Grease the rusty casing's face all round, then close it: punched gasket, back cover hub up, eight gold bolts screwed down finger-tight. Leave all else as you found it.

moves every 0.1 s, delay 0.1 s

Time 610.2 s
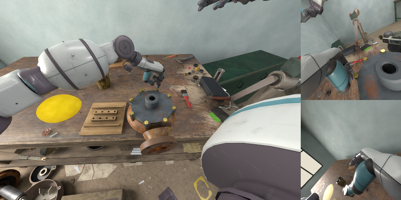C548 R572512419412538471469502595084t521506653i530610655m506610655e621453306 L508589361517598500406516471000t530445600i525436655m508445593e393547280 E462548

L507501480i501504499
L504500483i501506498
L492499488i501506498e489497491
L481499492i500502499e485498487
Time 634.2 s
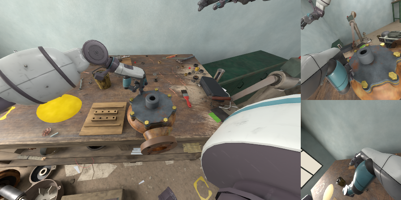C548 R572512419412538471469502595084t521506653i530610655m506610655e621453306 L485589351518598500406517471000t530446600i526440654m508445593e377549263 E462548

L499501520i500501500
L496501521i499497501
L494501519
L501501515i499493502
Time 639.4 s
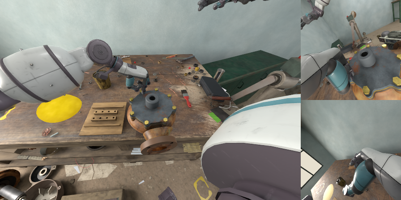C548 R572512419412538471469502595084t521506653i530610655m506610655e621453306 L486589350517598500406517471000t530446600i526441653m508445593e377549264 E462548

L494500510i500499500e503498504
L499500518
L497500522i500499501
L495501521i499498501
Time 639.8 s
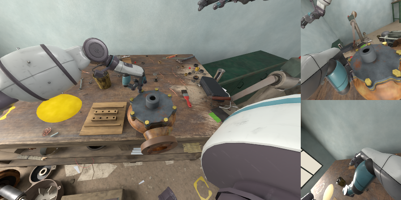C548 R572511419412538471469502595084t521506653i530610655m506610655e621453306 L484589355518598500406517471000t530447600i527445652m508445593e379549266 E462548

L496502517i499496501
L508502513i499497501
L519500508i500498501e512494514
L517499498i500499500e506494507
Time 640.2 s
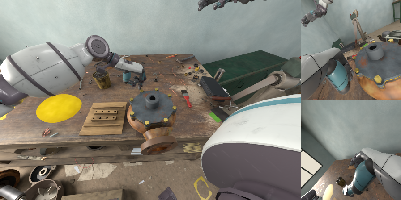C548 R572512419412538471469502595084t521506653i530610655m506610655e621453306 L487589361518598499406517471000t530445600i526441653m508445593e383549270 E462548

L506499489i500499500
L501500482
L503501479
L506501480i501505499
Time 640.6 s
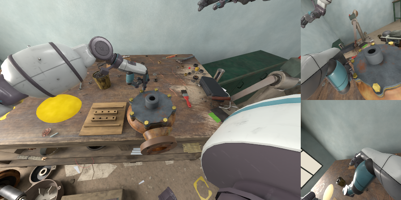C548 R572512419412538471469502595084t521506653i530610655m506610655e621454306 L489589355518598500406517471000t530445600i525434655m508445593e381548268 E462548

L504501484i501507498
L493500488i501506498e491498490
L482500491
L483500501
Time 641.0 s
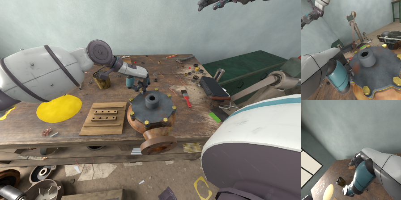C548 R572512419412538471469502595084t521506653i530610655m506610655e621453306 L487589350517599500406516471000t530445600i526442653m508445593e377548264 E462548

L493501510i500501500
L499500518
L497500521i500499500
L495500520
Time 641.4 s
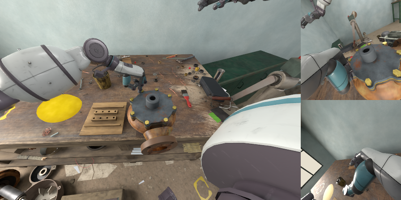C548 R572512419412538471469502595084t521506653i530610655m506610655e621453306 L484589356518598500406517471000t530447600i527446652m508445593e379549266 E462548

L496501516i499494502e506499507
L509502513e509496511
L519500509i499497501
L517500499i500499500
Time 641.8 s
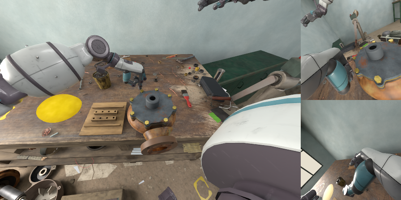C548 R572512419412538471469502595084t521506653i530610655m506610655e621453306 L487589361518598499406517471000t530446600i526440654m508445593e383548270 E462548

L506499490
L500500482
L503500479
L507501478i500501500
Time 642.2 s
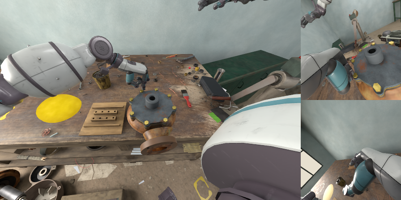C548 R572512419412538471469502595084t521506653i530610655m506610655e621453306 L489588356518598500406517471000t530446600i525436655m508445593e381548268 E462548

L504502482i500503499e493498492
L492501487i500503499e491496490
L481500492
L483501501i500501500
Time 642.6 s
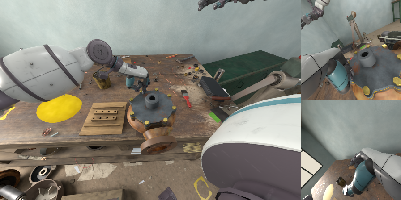C548 R572512419412538471469502595084t521506653i530610655m506610655e621453306 L487589350517599500406516471000t530445600i526441653m508445593e377547264 E462548

L494500511
L499500518
L497500521i500499500
L495501520
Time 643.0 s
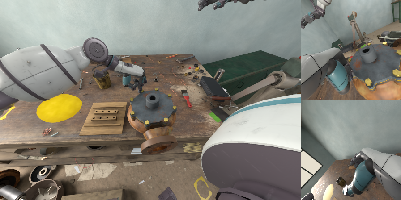C548 R572511419412538471469502595084t521506653i530610655m506610655e621453306 L484589355518598500406517471000t530447600i527444652m508445593e379549266 E462548

L496502517
L509502513i499496501e510497511
L519500510i499497501
L518499505i500498501
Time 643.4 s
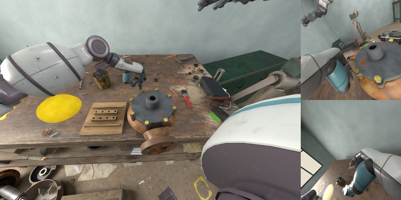C548 R572512419412538471469502595084t521506653i530610655m506610655e621453306 L486589361518598499406517471000t530447600i526441653m508445593e383548270 E462548

Li500499500
Li500501500
hold
hold
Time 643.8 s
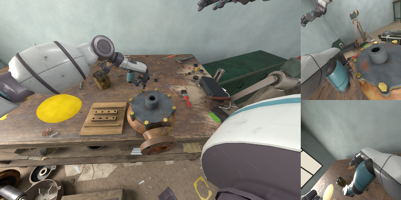C548 R572512419412538471469502595084t521506653i530610655m506610655e621454306 L488589361517598500406517471000t530445600i526440654m508445593e384548271 E462548

hold
L501498501
L501495501
L500489501
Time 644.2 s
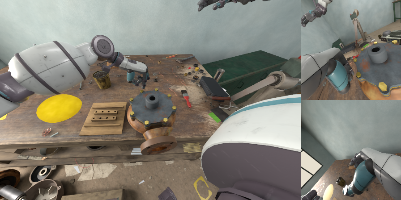C548 R572512419412538471469502595084t521506653i530610655m506610655e621454306 L488588362518598500406517471000t530445600i526440654m508445593e384548271 E462548

L499486498i500501500
L494489491i500501500
L488494481i500501500e485495485
L479496470e475496473
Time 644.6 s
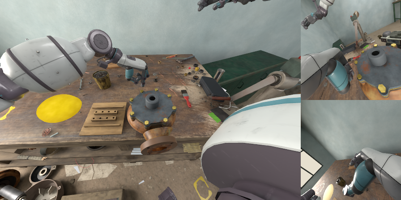C548 R572512419412538471469502595084t521506653i530610655m506610655e621453306 L486584358517598500406517471000t530446600i526440654m508445593e381546268 E462548

L474497463e471498466
L477502468
L485506478
L494506490
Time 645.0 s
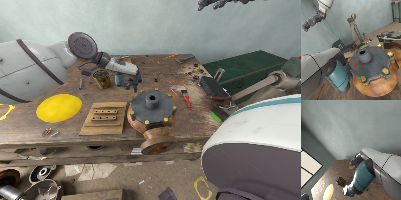C548 R572511419412538471469502595084t521506653i530610655m506610655e621453306 L478584346518598501406517471000t530446600i526440654m508445593e372546257 E462548

L499503498
hold
hold
hold
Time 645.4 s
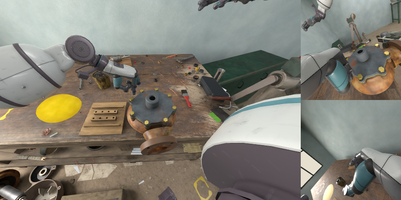C548 R572512419412538471469502595084t521506653i530610655m506610655e621453306 L477585345518598500406517471000t530446600i526440654m508445593e371547256 E462548

hold
hold
L500500500
hold
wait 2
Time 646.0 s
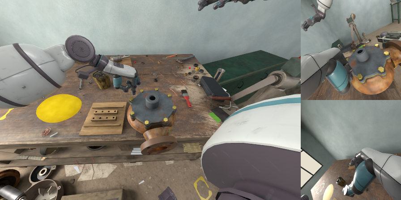C548 R572511419412538471469502595084t521506653i530610655m506610655e621453306 L477585345518598500406517471000t530446600i526440654m508445593e371547256 E462548

L498505500
L498509500
L498510500
L499507499
L499504493
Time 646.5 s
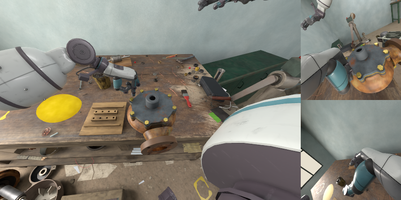C548 R572511419412538471469502595084t521506653i530610655m506610655e621453306 L477588345518598500406517471000t530446600i526440654m508445593e371549255 E462548

L499501487
L501500481e492495488
L504500479
L507500479
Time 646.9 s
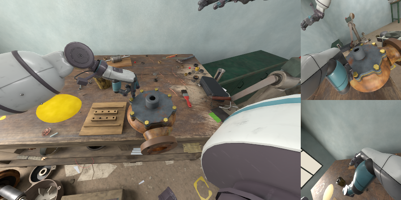C548 R572512419412538471469502595084t521506653i530610655m506610655e621453305 L477589340518598500406517471000t530446600i525435655m508445593e369548251 E462548

L504500482
L492499487i501506498
L480500492i500502500
L484500501i500501500
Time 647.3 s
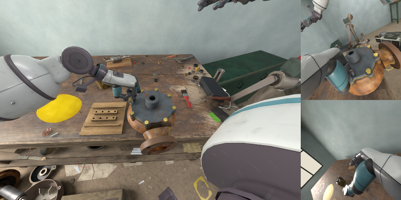C548 R572512419412538471469502595084t521506653i530610655m506610655e621454306 L476589334517599500406516471000t530446600i526441653m508445593e366549247 E462548

L494500510i500499500
L499500518e507497513
L497500521
L494500521
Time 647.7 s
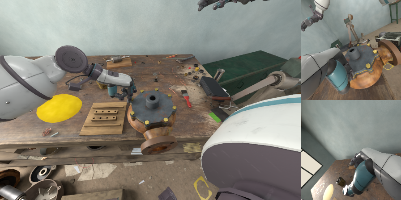C548 R572512419412538471469502595084t521506653i530610655m506610655e621453306 L472588338518598499406517471000t530446600i527446651m508445593e367549249 E462548

L496501517i499493503
L508501513i498493503
L519500508i500499501
L517499499i500501500
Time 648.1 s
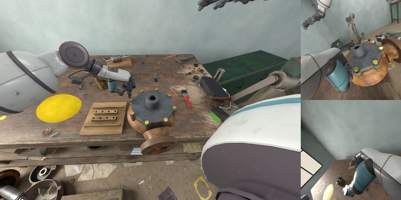C548 R572511419412538471469502595084t521506653i530610655m506610655e621453306 L474589344518598499406517471000t530445600i526439654m508445593e370549254 E462548

L506499490e497495496
L501500482e493495490
L503500479e492497488
L506501479
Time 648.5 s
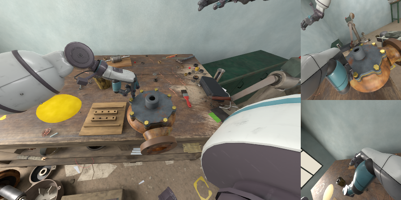C548 R572512419412538471469502595084t521506653i530610655m506610655e621453306 L477588340517598500406517471000t530445600i525435655m508445593e369548252 E462548

L504500482
L493500487i501507498
L481500492i500503499
L483500501i500501500
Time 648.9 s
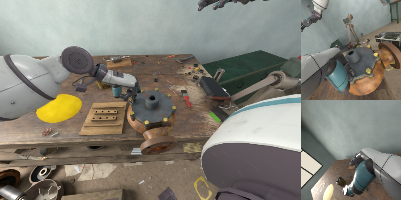C548 R572512419412538471469502595084t521506653i530610655m506610655e621453306 L476589334517599500406516471000t530446600i526440654m508445593e365549247 E462548

L494500510
L499500518e506498511
L497500521i500499500e507497512
L494501521e506498510
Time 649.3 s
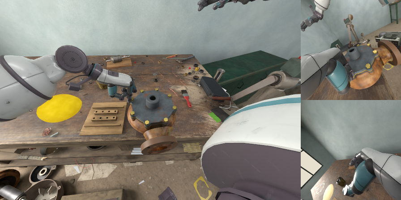C548 R572512419412538471469502595084t521506653i530610655m506610655e621453306 L472588338518598500406517471000t530447600i527444652m508445593e367549249 E462548

L497502518
L509502514
L520500508i499497501
L516500498i499498501
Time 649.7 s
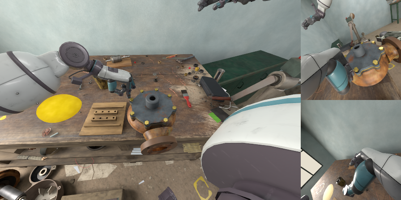C548 R572512419412538471469502595084t521506653i530610655m506610655e621453306 L473589344518598499406517471000t530447600i526442653m508445593e370549254 E462548

L506500489
L501500482
L503499479i500501500e492496489
L506500480i501503499
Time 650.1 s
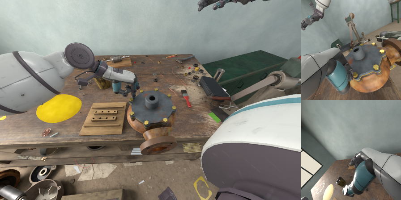C548 R572512419412538471469502595084t521506653i530610655m506610655e621454306 L477589340517598500406517471000t530445600i525434656m508445593e368548251 E462548

L505500484
L493500488i501507498
L481500492i500502499
L483500501i500501500
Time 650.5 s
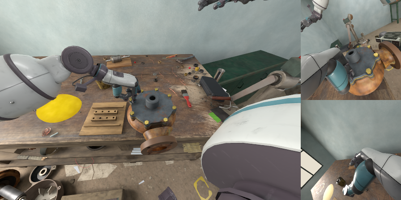C548 R572511419412538471469502595084t521506653i530610655m506610655e621453306 L476588334517599500406516471000t530446600i526441654m508445593e365548247 E462548

L494500510
L499500518e507497512
L497500521
L494501521i499496501
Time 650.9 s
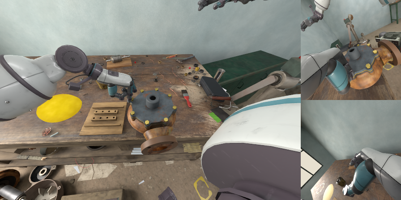C548 R572511419412538471469502595084t521506653i530610655m506610655e621453306 L473588338518598500406517471000t530446600i527446652m508445593e367548249 E462548

L496502516
L507502513i499495502
L519500508i500500501
L517500499
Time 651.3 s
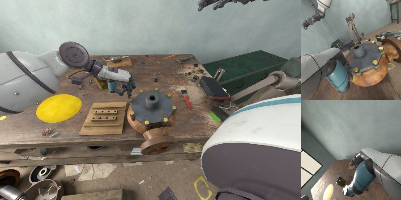C548 R572512419412538471469502595084t521506653i530610655m506610655e621453306 L473589344518598499406517471000t530445600i526441653m508445593e370549254 E462548

L507499490i500499500e496495495
L501500482i500499500
L503499479
L506501478i500502500
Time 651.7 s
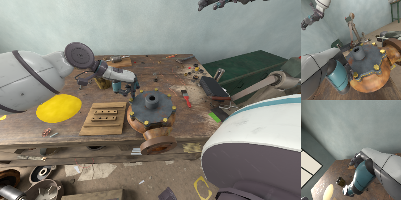C548 R572512419412538471469502595084t521506653i530610655m506610655e621453306 L477589340517598500406517471000t530446600i525435655m508445593e368548252 E462548

L504500482i501505499
L492500487i501505498
L481500492i500502499e490499484
L483500501
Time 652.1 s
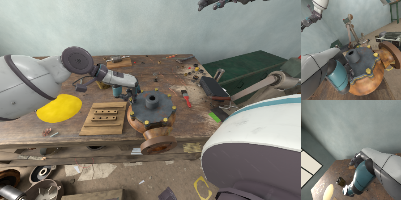C548 R572512419412538471469502595084t521506653i530610655m506610655e621454306 L476589334517599500406516471000t530446600i526441653m508445593e365548247 E462548

L494500511i500499501
L499500518
L497501521
L494501520i499497501
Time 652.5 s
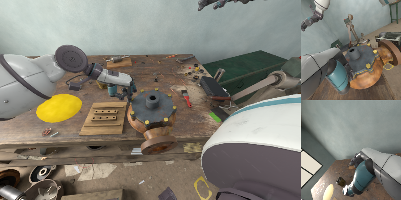C548 R572511419412538471469502595084t521506653i530610655m506610655e621453306 L473588338518598500406517471000t530446600i527446651m508445593e367548249 E462548

L495501516i499496502
L507501513i499495502
L519500509i500501500e510495516
L518500505i500499500
